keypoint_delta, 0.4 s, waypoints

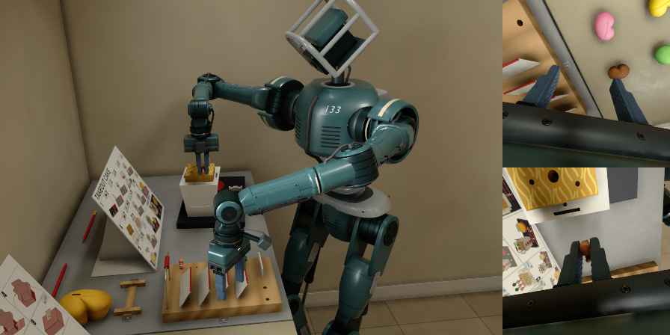R -173 614 1463, 0 100 -1, 100 0 4, 12. L -62 685 930, 0 100 1, -50 0 -87, 68. Base. Camera 836, -1 38 92, 100 2 0

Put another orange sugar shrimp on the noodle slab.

R502489588504499503495499501 L500500500 B500500500
